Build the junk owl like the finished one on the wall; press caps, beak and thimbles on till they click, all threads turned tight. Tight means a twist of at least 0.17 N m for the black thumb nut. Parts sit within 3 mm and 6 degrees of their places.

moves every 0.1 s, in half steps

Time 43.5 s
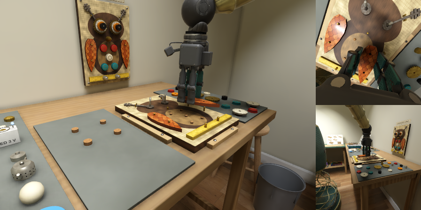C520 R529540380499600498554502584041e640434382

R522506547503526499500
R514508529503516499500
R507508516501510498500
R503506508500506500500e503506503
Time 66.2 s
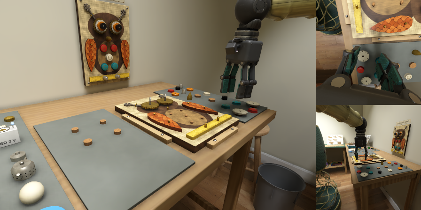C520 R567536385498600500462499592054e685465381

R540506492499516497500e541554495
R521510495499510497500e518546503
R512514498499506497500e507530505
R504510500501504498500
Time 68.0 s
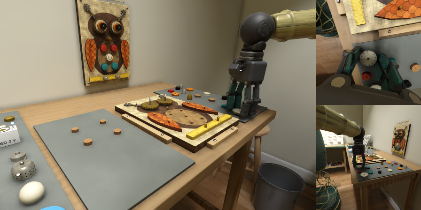C520 R571550384499600500470500595054e691478382

hold
R500500500500500500476
hold
hold
hold
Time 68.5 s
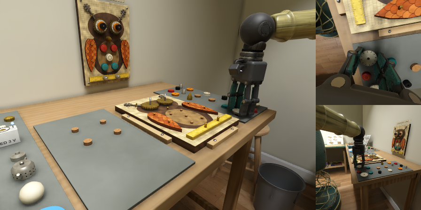C520 R571550384499600500470500595042e691478382

hold
hold
R499480497
R493460497
R468442498e470454505
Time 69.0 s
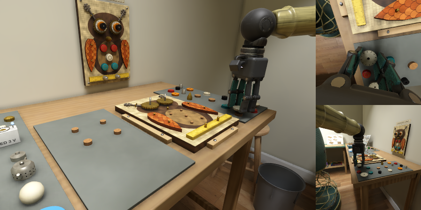C520 R571547384499600500470500595042e691476381

R440434500e439426512
R415448498e412408517
R399470499e393412520
R392486500e386428522
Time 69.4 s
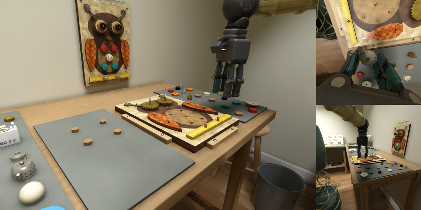C520 R557535384500600500470500595041e672458385

R390494500
R392498500
R392500500
R390500500e388472511
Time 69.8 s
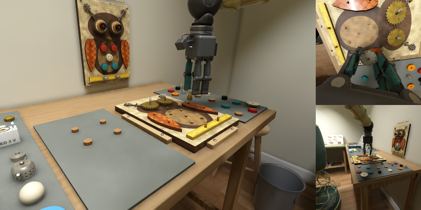C520 R530534384500600499470501595041e646445388

R390500500e387482509
R397504500e395488506
R404506498e405490501
R425506500e425496500
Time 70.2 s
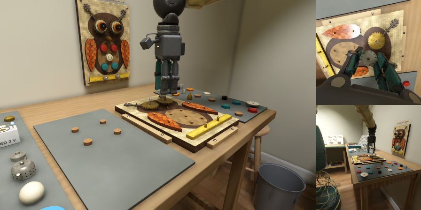C520 R507535384500600499470501595041e622442389

R445508502e446500500
R467508502e467504502
R480508501
R492506499
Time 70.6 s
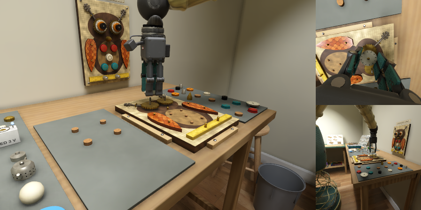C520 R499537384500600499470500595041e614442390

R496506499
hold
hold
hold
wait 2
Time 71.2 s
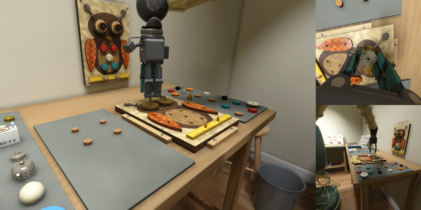C520 R498537384499600499470500595041e613442390

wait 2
R500504500
R500510500
R500512500
R500510500
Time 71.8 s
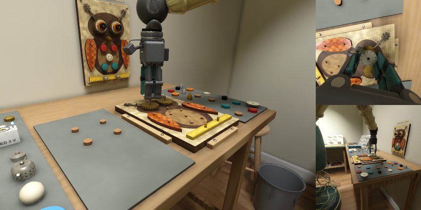C520 R498539384499600499470500595041e613443390

R501512498
R501516498
R498516499
R498514499
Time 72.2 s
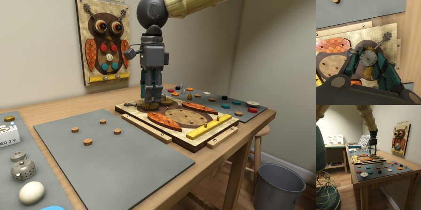C520 R498542384499600499470500595041e612444390

R500508500
hold
hold
hold
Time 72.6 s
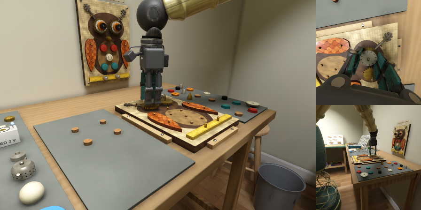C520 R498543384499600499470500595041e612444391

R500504500
R500508500
R500510500
R501508498502500501510e499506504
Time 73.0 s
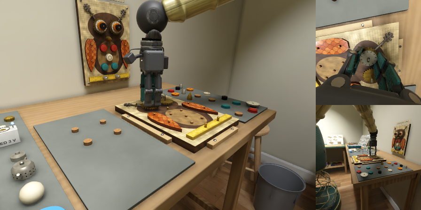C520 R498545384499600500470500595041e611444391

R501504498502500501508
hold
hold
hold
hold
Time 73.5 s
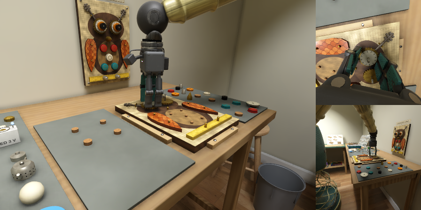C520 R498545384499600500470500595050e611445391

R500482500
R507464503500504500500
R539452509500510500500
R571454515498514499504e582490494
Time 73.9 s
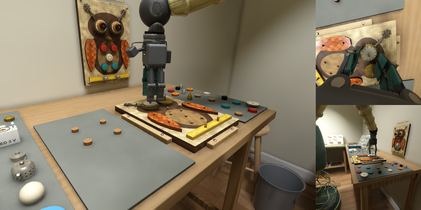C520 R502539385499600500473500596050e616442390

R593466522498518499500e602502497
R601484523501520498500e605510496
R603492523501518498500e608514493
R605496522500518500500e609522491
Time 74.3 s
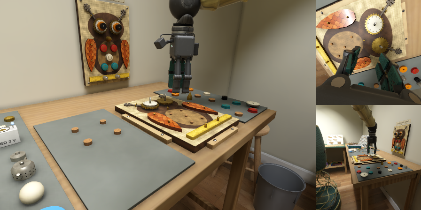C520 R523534390499600500486500599054e640444389

R606498525500518500500e610530490
R604500524499518497500e608536487
R605500522499520497500e605542484
R605500522501520498500e607550480
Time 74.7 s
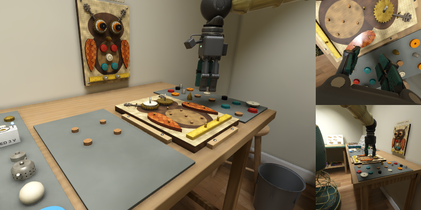C520 R543534394499600500498500600054e664452386

R605500522501518498500e606560477
R604502524499518497500e604570477
R604500524499518497500e600582475
R603500523501518498500e597594472
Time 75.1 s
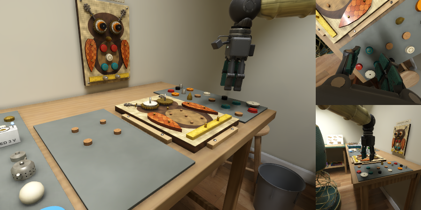C520 R569534400498600500514501599054e688468380

R599506522501518498500e586612474
R591510521499518497500e572618477
R571514517500514496500e550604483
R548516510501510496500e528582490
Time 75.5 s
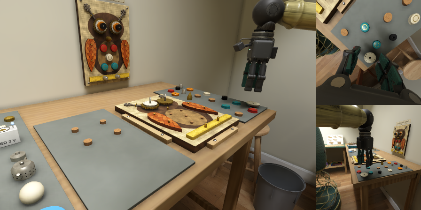C520 R587535404498600499526501597054e704493375

R528514507e516552493
R514510503501504498500e508530497
R504508500
R501508498
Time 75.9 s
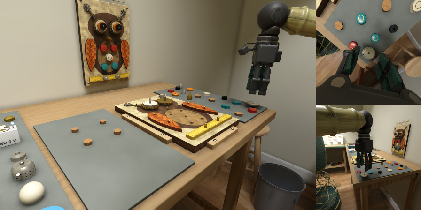C520 R592538406499600500530500595054e707502374

hold
R500500500
hold
hold
hold
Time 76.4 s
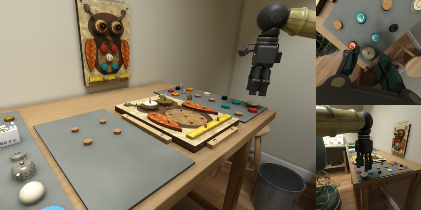C520 R593539406499600500530500595054e707502374

R500512500
R502528501
R502540501
R500542500
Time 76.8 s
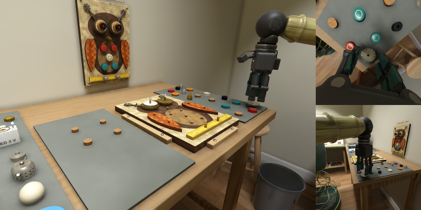C520 R593546406499600500530500595054e708504373

R498532499
R498518499
R500508500500500500500
hold
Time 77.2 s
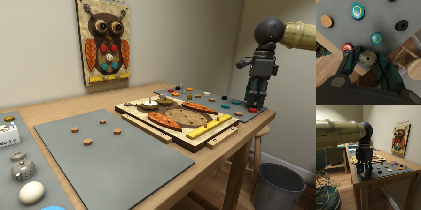C520 R593550406499600500530500595054e708506373

hold
R499498497500500500477
hold
R500498500
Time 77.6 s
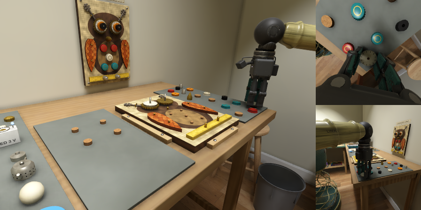C520 R593550406499600500530500595042e708506373

hold
hold
hold
R499480497
R493462497500498500500
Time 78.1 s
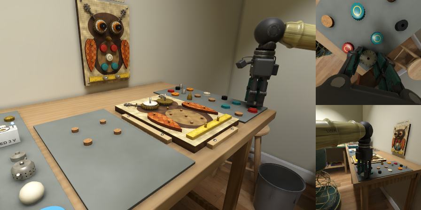C520 R593548406499600500530500595041e708506373

R470442495500490500500e476448518
R443434492500482500500
R415448488500480500500
R400466486500480500500
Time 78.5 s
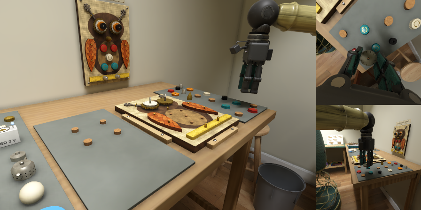C520 R582536405500600500519500598041e699488379

R396484485500478500500
R394492486499478502500
R393498488499480502500e401428532
R393500488501480503500
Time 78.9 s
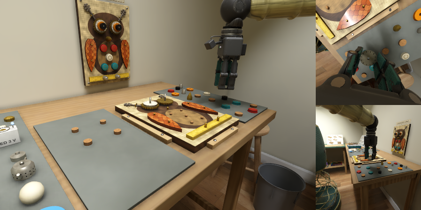C520 R558534402501600499503501600041e677467386

R394500486501480503500
R394498486501478503500
R394500486501478503500e395464521
R396502487499480502500e396474519
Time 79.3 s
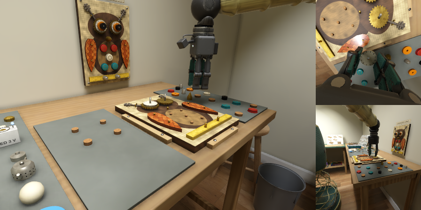C520 R535534399500600500487500599041e653455391

R401504489499480502500e400478514
R407504489501482503500e408484509
R426506490501486503500e427490505
R448508495500490500500e448496505
